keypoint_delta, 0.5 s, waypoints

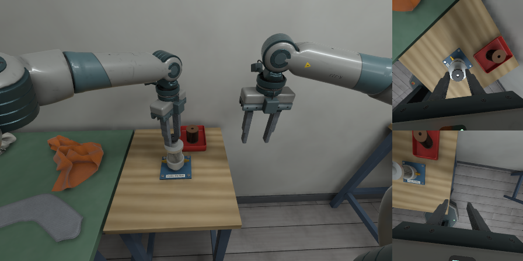R 185 397 440, 0 100 0, 100 0 4, 58. L -83 449 500, 0 100 0, 47 0 88, 49. Base. Head -22 39. Camera 616, 0 64 77, 100 0 0

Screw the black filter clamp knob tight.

R500500500500500500500499500 L501500500501499471499499529 B500500500
